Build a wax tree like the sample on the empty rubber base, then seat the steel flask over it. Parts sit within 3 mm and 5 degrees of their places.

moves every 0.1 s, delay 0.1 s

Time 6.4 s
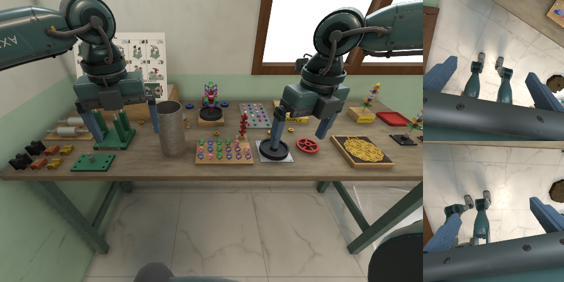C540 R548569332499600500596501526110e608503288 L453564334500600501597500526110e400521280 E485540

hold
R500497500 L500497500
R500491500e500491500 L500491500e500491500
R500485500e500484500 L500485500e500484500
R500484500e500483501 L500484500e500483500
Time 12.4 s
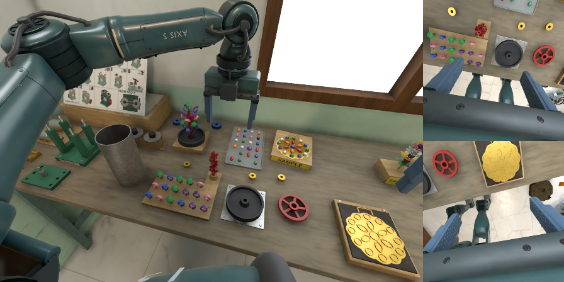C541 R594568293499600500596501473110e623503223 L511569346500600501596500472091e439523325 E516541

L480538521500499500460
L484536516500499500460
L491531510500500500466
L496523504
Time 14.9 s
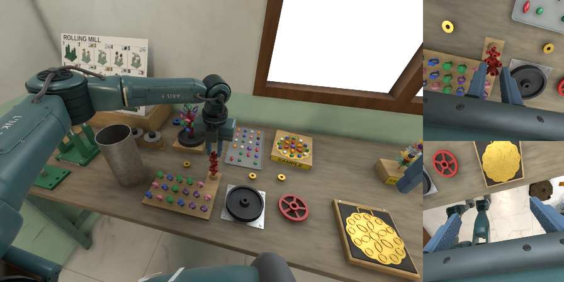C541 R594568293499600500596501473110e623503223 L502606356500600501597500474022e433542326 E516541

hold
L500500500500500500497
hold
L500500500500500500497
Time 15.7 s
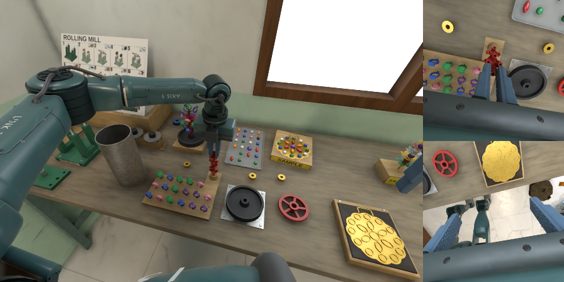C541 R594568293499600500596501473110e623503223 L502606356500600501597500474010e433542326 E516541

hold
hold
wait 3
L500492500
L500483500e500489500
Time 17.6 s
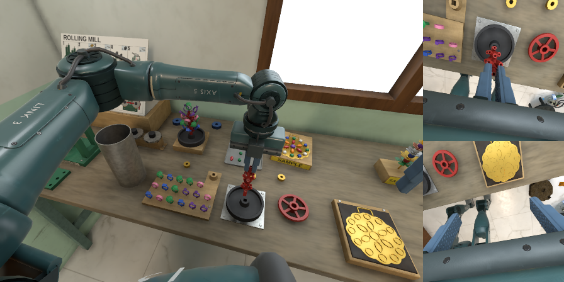C541 R594568293499600500596501473110e623503223 L525594329500600501597500474008e449535327 E516541

L501508499
L500503500
hold
hold
hold
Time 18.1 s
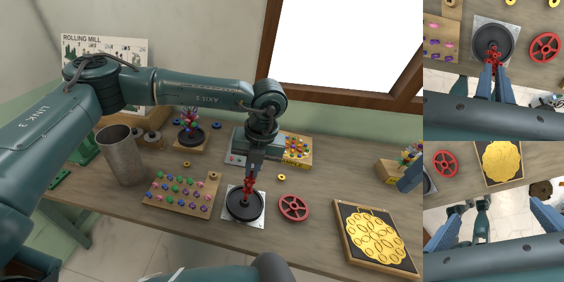C541 R594568293499600500596501473110e623503223 L526597329501600501597500474008e450536327 E516541

L500501501
L500503501
L500504501
L500505500
L500505500
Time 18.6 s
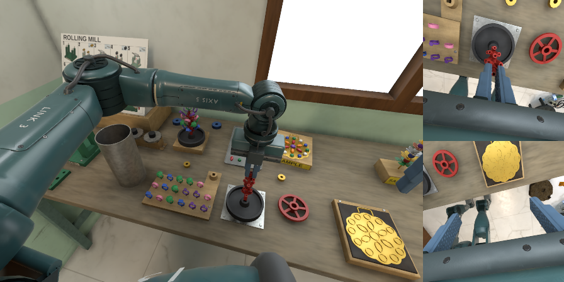C541 R594568293499600500596501473110e623503223 L526599329501600501597500474008e450537327 E516541

L500505500
L500505500
L500506499
L500507499
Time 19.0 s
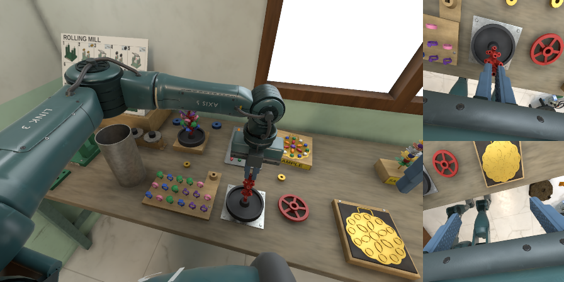C541 R594568293499600500596501473110e623503223 L526600329501600501597500474008e450538327 E516541

L500507500
L500506500
L500505500
L500503500
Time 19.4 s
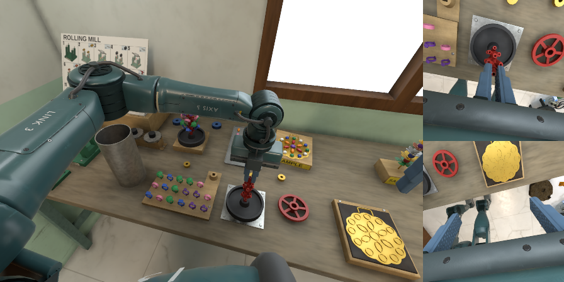C541 R594568293499600500596501473110e623503223 L526603329501600501597500474008e450539327 E516541

hold
hold
L500500500500500500518
hold
hold
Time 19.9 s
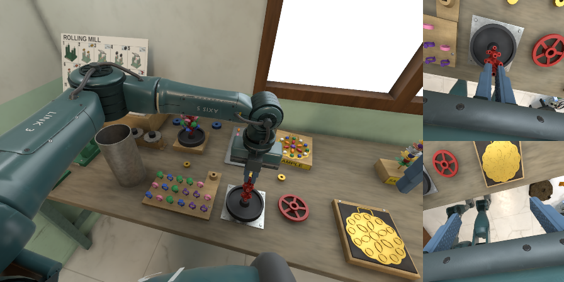C541 R594568293499600500596501473110e623503223 L526604329501600501597500474012e451540327 E516541

hold
hold
hold
L500496500
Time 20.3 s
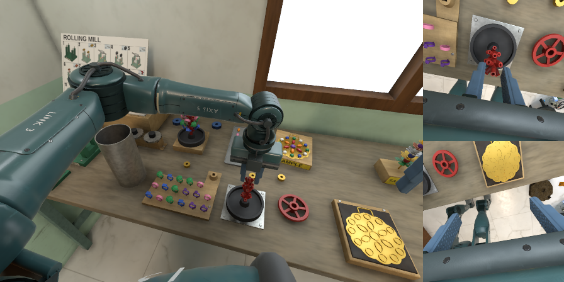C541 R594568293499600500596501473110e623503223 L526604329501600501597500474026e451540327 E516541

L500487500
L496481500502500499500
L488480500507500498500
L476488500511500497500e472484499
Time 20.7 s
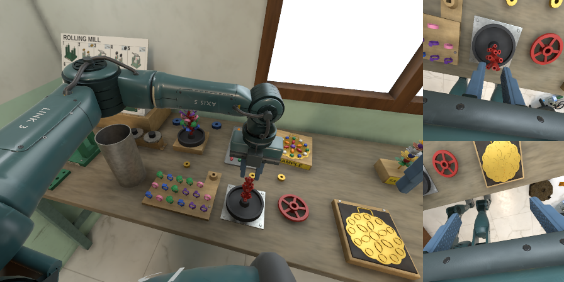C541 R594568293499600500596501473110e623503223 L524599329501600503597500474026e449537327 E516541

L462500499514500497500
L452512499515500497500
L449517498515500496500
L450520498514500496500
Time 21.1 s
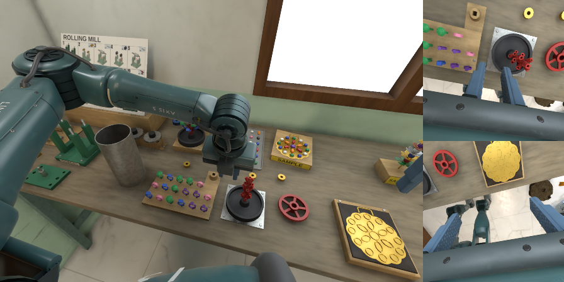C541 R594568293499600500596501473110e623503223 L508599329506597524597500474026e434533326 E516541

L450522497514500496500
L452523497514500496500
L454524498514500497500
L462525499513500497500
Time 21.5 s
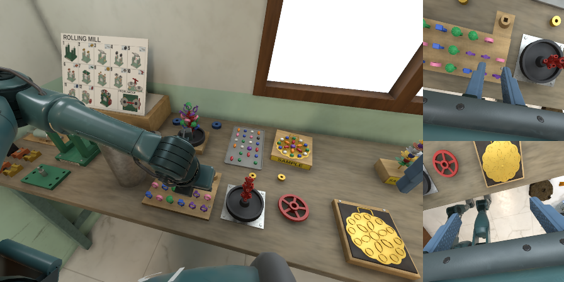C541 R594568293499600500596501473110e623503223 L488609328512589543597500474026e412538320 E516541

L474526499511500497500
L485523499508500498500
L493519500505500499500
L498512501
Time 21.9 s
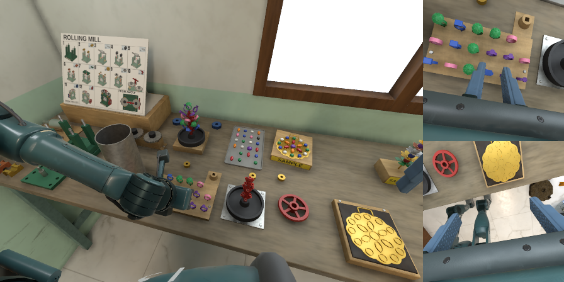C541 R594568293499600500596501473110e623503223 L477619327515582555597500474026e401547313 E516541

hold
L501501500
hold
hold
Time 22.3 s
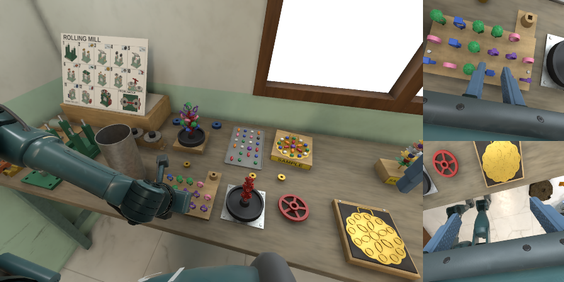C541 R594568293499600500596501473110e623503223 L477621327515581556597500474026e401549312 E516541

L499506502500499501500
L499513503
L499518502e506506503
L499517500
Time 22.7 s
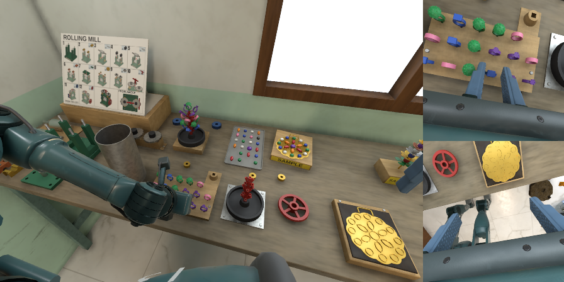C541 R594568293499600500596501473110e623503223 L477625328514582556597501475026e402550313 E516541

L500513499
L500508500
L500504500
hold
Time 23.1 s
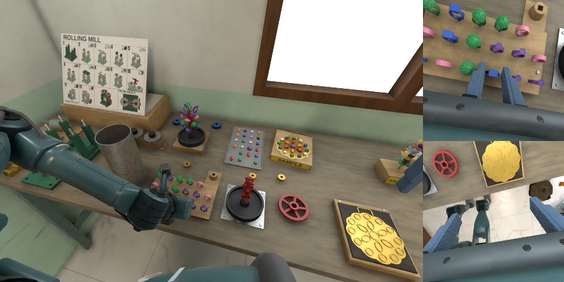C541 R594568293499600500596501473110e623503223 L477630328514581556597501475026e403553314 E516541

L500500500
L500500501500500500495
hold
L500500500
hold
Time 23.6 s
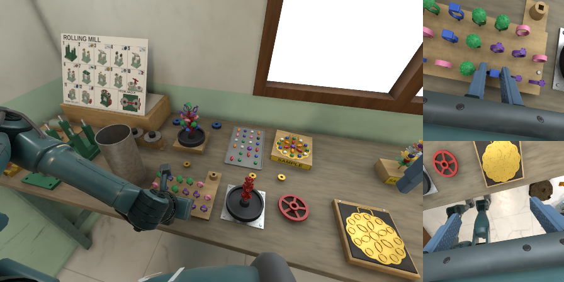C541 R594568293499600500596501473110e623503223 L477630328514581556597501475022e403553314 E516541

hold
hold
L500491500
L501481501499500501500
L506475503495500502500
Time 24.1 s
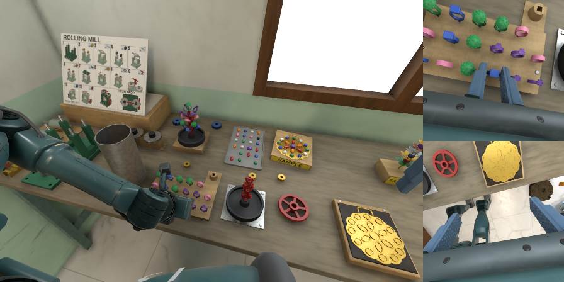C541 R594568293499600500596501473110e623503223 L477628328514582556597501475022e403552314 E516541

L514475505491500502500
L528479509487500503500
L540484513484499503500
L549488516483499504500
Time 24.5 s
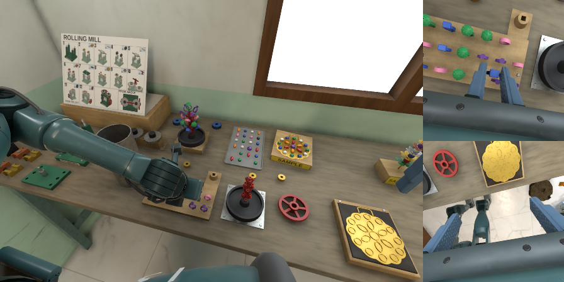C541 R594568293499600500596501473110e623503223 L485618331511589544597501475022e407545317 E516541

L552491517483499504500
L553493516483500503500
L552494515483500503500
L552496514482499503500
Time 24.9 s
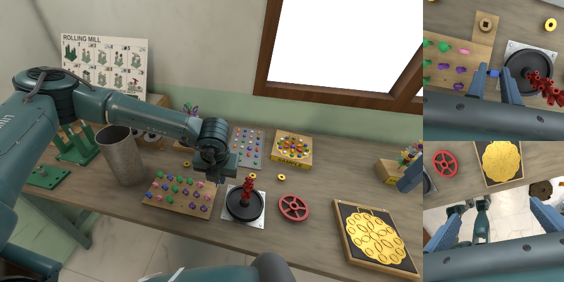C541 R594568293499600500596501473110e623503223 L507614338506598521597500476022e428541325 E516541

L551499512482499503500
L542505505483499503500
L530510498485499503500
L514513494490499502500
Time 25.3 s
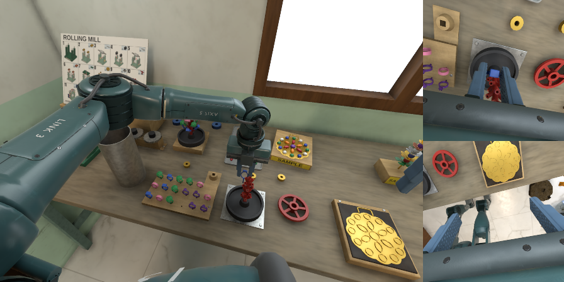C541 R594568293499600500596501473110e623503223 L526614341501600495597498477022e451544327 E516541

L503512492
L499507495499500500500
hold
hold
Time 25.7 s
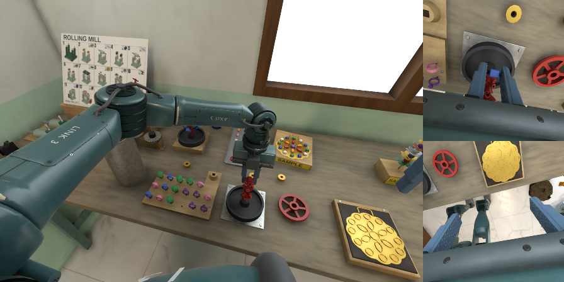C541 R594568293499600500596501473110e623503223 L528618338499599489597498477022e457549326 E516541

hold
L498501499500500499500
L498502498
L498503497500500499500
L499503497
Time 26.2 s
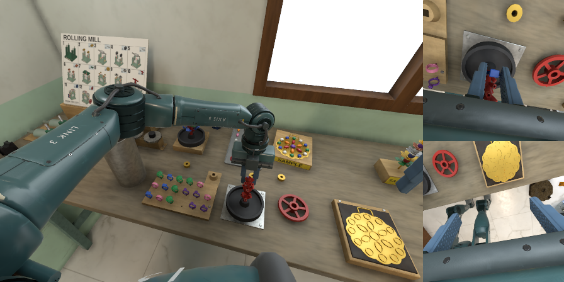C541 R594568293499600500596501473110e623503223 L528619338500599488597497477022e456549326 E516541

L499503497
L499504497
L499504497
L499504497
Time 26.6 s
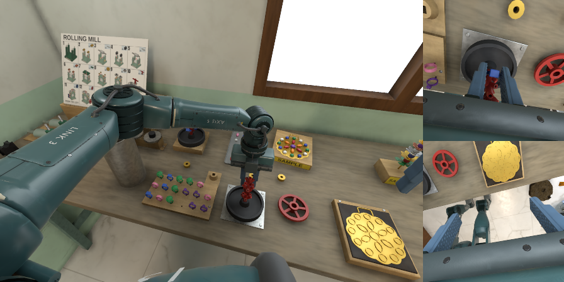C541 R594568293499600500596501473110e623503223 L528620336501599488597497477022e456550326 E516541

hold
L499501499
hold
hold
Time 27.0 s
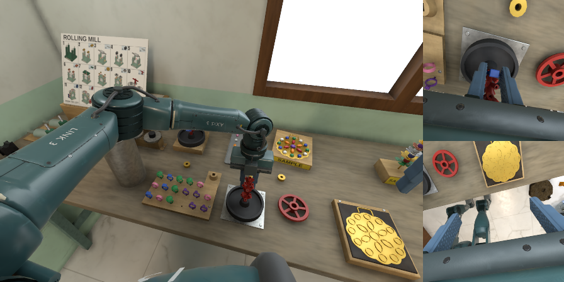C541 R594568293499600500596501473110e623503223 L527621336501599488597497477022e455550326 E516541

L500500500500500500504
hold
L501499500
L501492503
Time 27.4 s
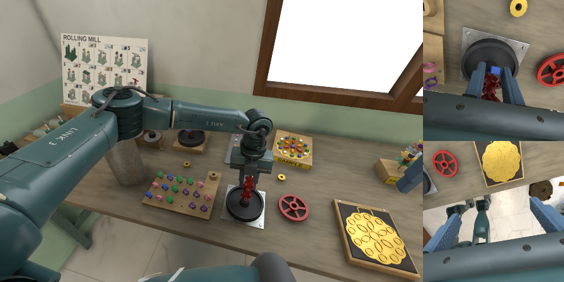C541 R594568293499600500596501473110e623503223 L527621336501599488597497477026e455550326 E516541

L501484507
L498478511499500500500
L492477513498500501500
L475481513498501502500
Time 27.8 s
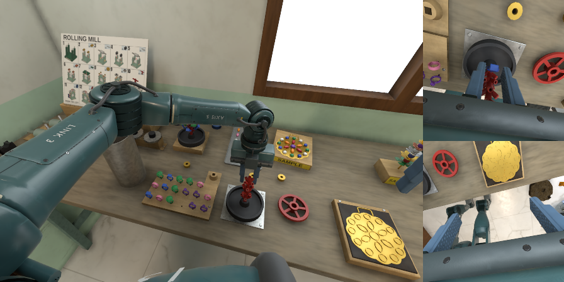C541 R594568293499600500596501473110e623503223 L528617337501599488597496477026e455547326 E516541

L459487512497501502500
L448494511497501501500
L445498510497501501500e454493498
L443501508497501502500
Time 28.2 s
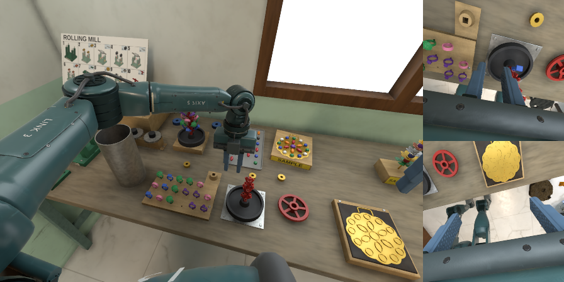C541 R594568293499600500596501473110e623503223 L512610343499599484597497476026e443544327 E516541

L444502507496500502500
L443504507496500502500
L443506507497501502500
L445508506497501502500
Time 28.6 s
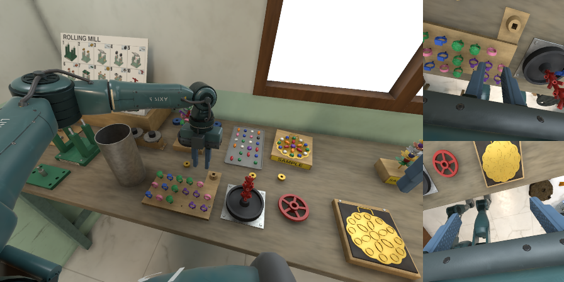C541 R594567293499600500596501473110e623503223 L489610347497598479597498476026e424543324 E516541

L449511506497501502500
L460517505497501502500
L473522504497501502500
L486520502
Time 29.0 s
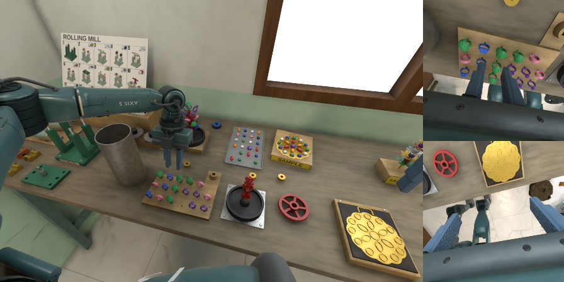C541 R594567293499600500596501473110e623503223 L468615349494597475597499474026e412545319 E516541

L495516500
L499508500
hold
L501500500
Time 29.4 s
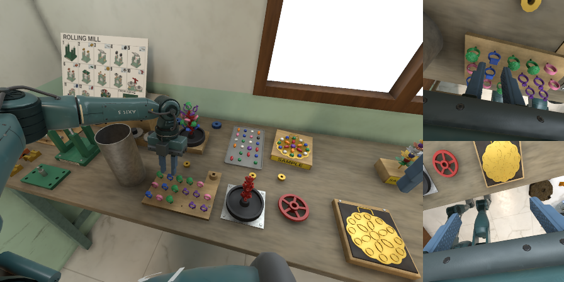C541 R594567293499600500596501473110e623503223 L464621349493596474597500474026e411548319 E516541

L501500500
hold
hold
L500505500
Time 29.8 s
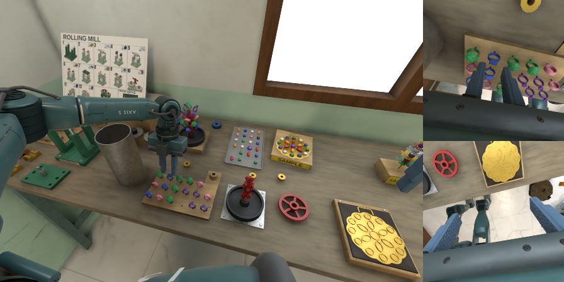C541 R594567293499600500596501473110e623503223 L464621349493596474597500474026e411548319 E516541

L500511499500499500500
L499515499e503503501
L499516500
L500514500
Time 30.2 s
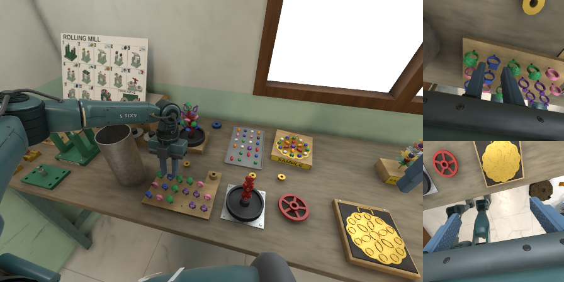C541 R594567293499600500596501473110e623503223 L464624349493596474597500475026e412549319 E516541

L500510499
L500504500
L500502500
hold
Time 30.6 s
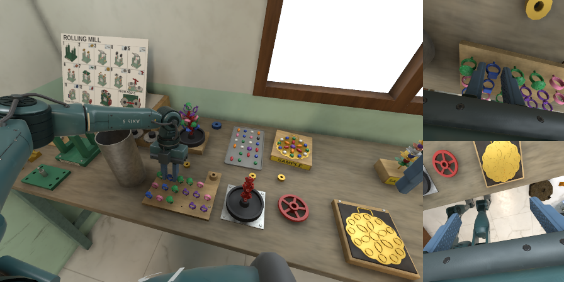C541 R594568293499600500596501473110e623503223 L464630349493596474597500475026e413551319 E516541

L500500500500500500495
hold
hold
hold
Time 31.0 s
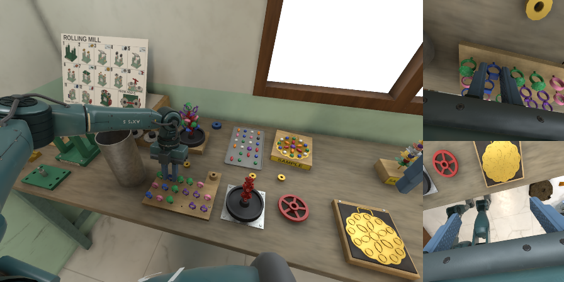C541 R594568293499600500596501473110e623503223 L464630349493596474597500475022e413551319 E516541

L500492500
L500483500
L503476499503500499500
L507474496506500498500
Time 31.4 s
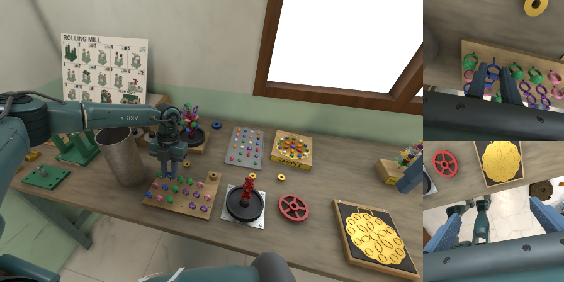C541 R594568293499600500596501473110e623503223 L464626349493596474597500475022e412550319 E516541

L517475488509501497500
L528478481511501496500
L537483476512500496500
L541488474513500496500
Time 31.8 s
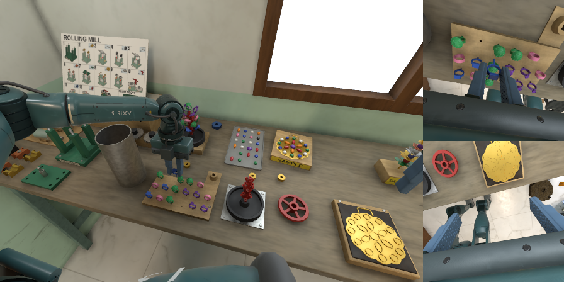C541 R594568293499600500596501473110e623503223 L473616343498599488597499474022e408545318 E516541

L544492473513500496500e517494509
L544494473512500495500
L544496473512500495500
L545497473512500496500
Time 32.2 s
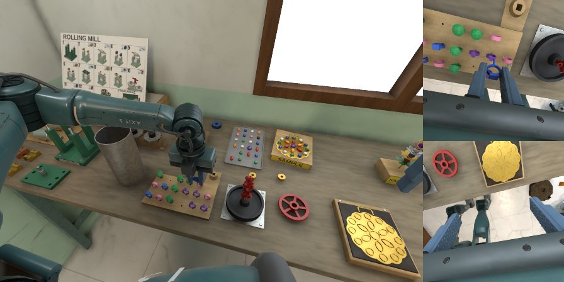C541 R594567293499600500596501473110e623503223 L491612332503600507596499474022e414542321 E516541

L545499474512501496500
L545500475512501495500
L544501477513500495500
L542504481513500496500
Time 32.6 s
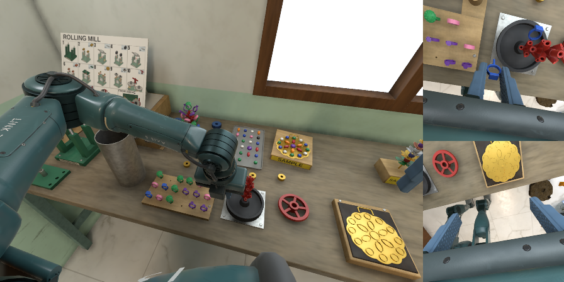C541 R594567293499600500596501473110e623503223 L507611323509597522596498472022e430543326 E516541

L535510491512500496500
L525514501510500496500
L513514507507500497500
L505511507
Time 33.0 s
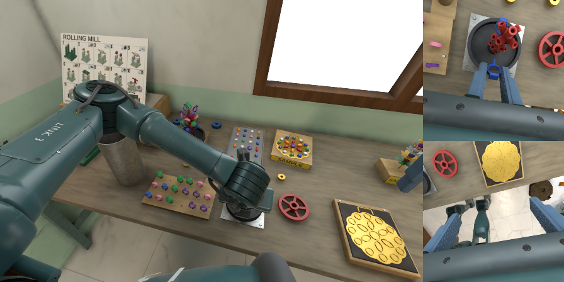C541 R594567293499600500596501473110e623503223 L523616319514590540596497472022e448547327 E516541

L501506505
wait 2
L500500500
hold
L501501501
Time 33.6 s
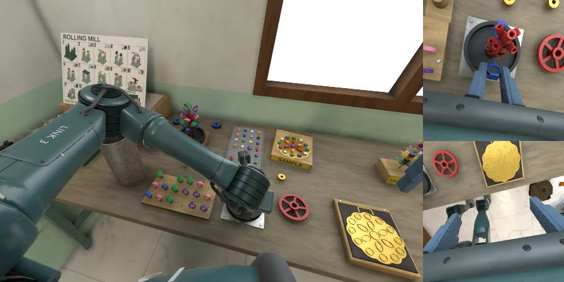C541 R594567293499600500596501473110e623503223 L524618320515590541596497472022e449549327 E516541

L501502502
L501503503500499500500
L501503503
L501504503
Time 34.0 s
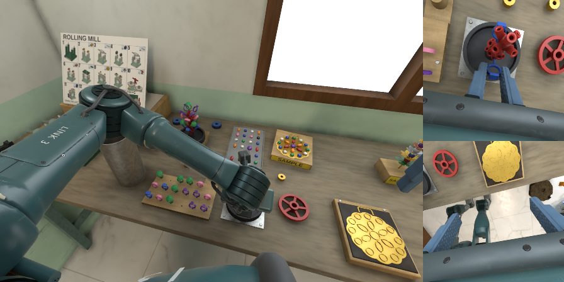C541 R594567293499600500596501473110e623503223 L524619321515590542596497473022e449549327 E516541

L500504503
L500504504
L501504504
hold
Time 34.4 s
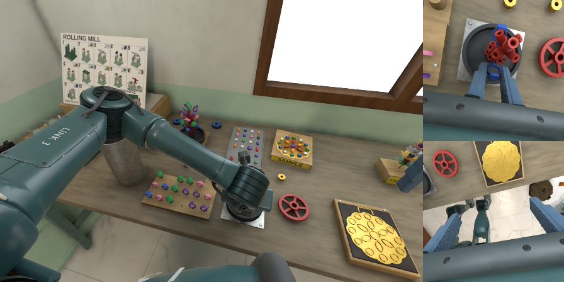C541 R594567293499600500596501473110e623503223 L524620323515590542596497473022e449550327 E516541

hold
hold
L500500500500500500504
hold
hold
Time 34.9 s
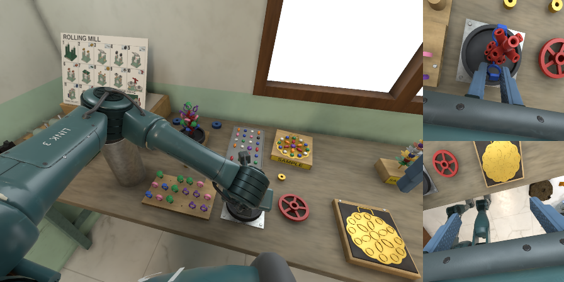C541 R594567293499600500596501473110e623503223 L524621323515590542596497473024e449550327 E516541

hold
L499496498
L498489493
L495483489
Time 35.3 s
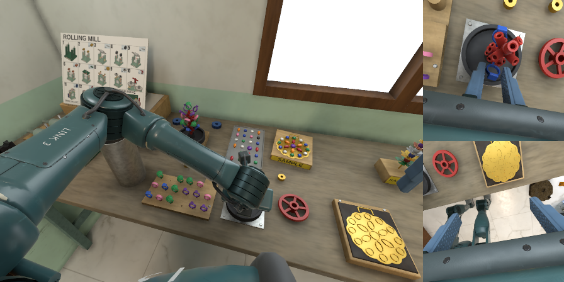C541 R594567293499600500596501473110e623503223 L524620323515590542596497473026e449550327 E516541

L491479488501500500500
L480479492502500500500
L465483498503500500500
L453489504503499500500
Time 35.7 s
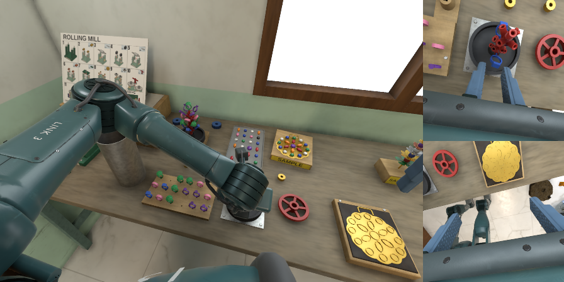C541 R594567293499600500596501473110e623503223 L520612318515589543596497472026e446546327 E516541

L447494509503499500500
L446497511503500500500
L446499513503500501500
L446501514503499501500e438494475
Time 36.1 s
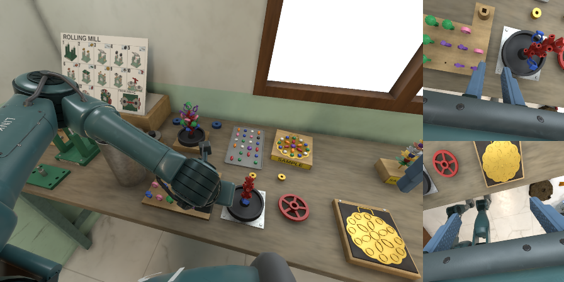C541 R594567293499600500596501473110e623503223 L499609321515587547596498473026e424542324 E516541

L446502514503499500500e438494467
L446503514503499500500
L446504515503499500500
L448506515503499500500
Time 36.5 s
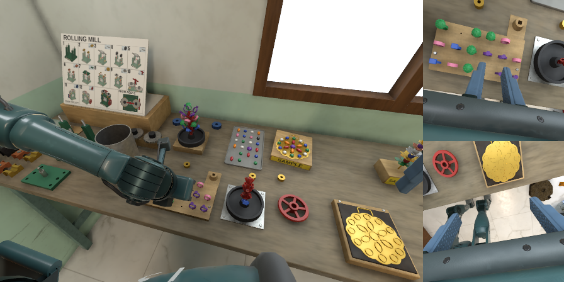C541 R594568293499600500596501473110e623503223 L476611327514585551596500473026e397541311 E516541

L450509514503500500500
L456514512503500500500
L468520509503499500500
L481522506
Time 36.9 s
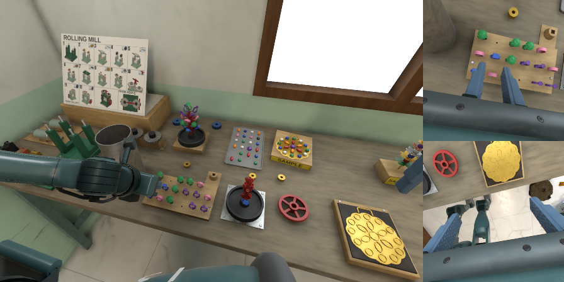C541 R594568293499600500596501473110e623503223 L457613333514583554596500474026e378543288 E516541

L492519502
L498512500e502505502
Le501504501
hold
